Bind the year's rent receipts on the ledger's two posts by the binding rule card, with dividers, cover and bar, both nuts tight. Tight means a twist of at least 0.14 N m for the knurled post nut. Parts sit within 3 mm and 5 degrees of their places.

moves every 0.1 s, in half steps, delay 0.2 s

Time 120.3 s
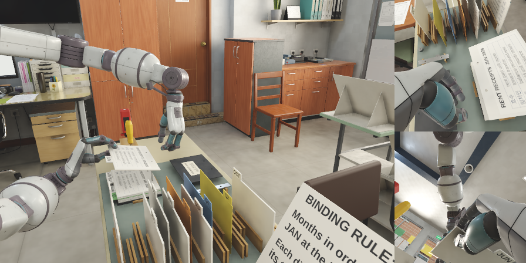C521 R419607492593505537503400506000t522550653i534569654m509568654e382593361 L465607506457586528450451572018t521461653i530423654m506423655e374524542

hold
R503498500500500497500
hold
R499502499
Ri496485494
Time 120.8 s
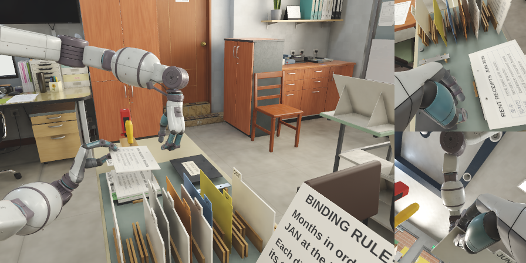C521 R418612496593496537494400505000t522550653i534569655m510568654e375596368 L466607506457586528450451572018t521461653i530423654m506423655e374523542

hold
R500502500
R500510500497500500500e489506498
R499518501496502502500e479512499
R497524500494502500500e475514501
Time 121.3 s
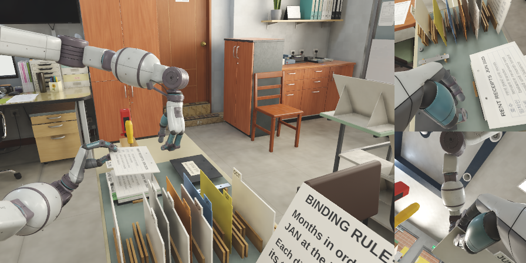C521 R418612496593496537494400505000t522550653i533570655m510567654e374597368 L466607506457586528450451572018t521461653i530423654m506423655e374524542

R497520500e479512502
R500512500e489508500
Re497504500
R500500500
hold
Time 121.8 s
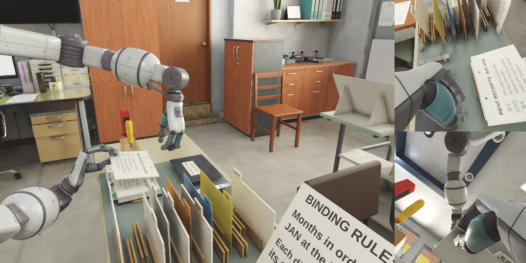C521 R418617496593498537495400508000t522550653i533570655m510567654e369599369 L465607506457586528450451572018t521461653i530423654m506423655e374523542

hold
R500502500497500500500t501523490
Re488506495
R500500500496500499500
Re483510492
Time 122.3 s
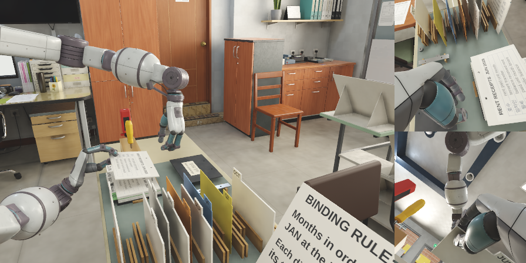C521 R418617496593498537495401509000t522550653i533570655m510567654e370600368 L465607506457586528450451572018t521461653i530423654m506423655e374524542

hold
R499502499499500499500e484512494
R500500500497498497500e487510491
R499504499496498499500e484510491
R500502500e486508495
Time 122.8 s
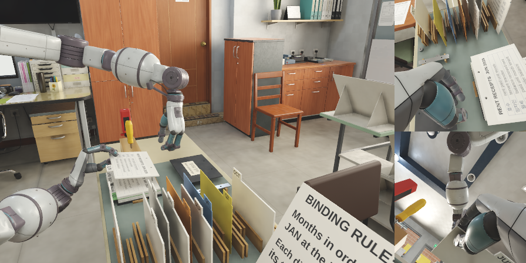C521 R418617496593498537494401511000t522550653i533570655m510567654e366602367 L466607506457586528450451572018t521461653i530423654m506423655e374523542

R500506500499500499500e484508499
R497514500e482508502
R500516500e483506503
R500510500
hold
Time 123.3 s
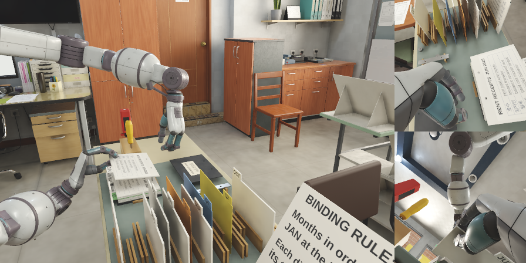C521 R418619496593498537493401512000t522550653i533570655m510567654e361604366 L466607506457586528450451572018t521461653i530423654m506423655e374524542

hold
Rt500523491i498485494
hold
R500508500497500503500
R500516500495500509500
R500518500492500514500
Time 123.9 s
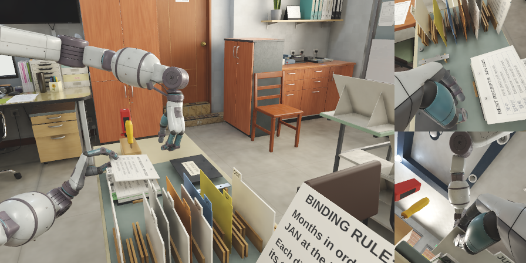C521 R418620496593498537493401512000t522550653i533570655m510567654e360605366 L466607506457586528450451572018t521461653i530423654m506423655e374523542

R503514500492500517500
R503510500490500523500
R503506500488500527500
R501504501487500529500
R501504499488500527500
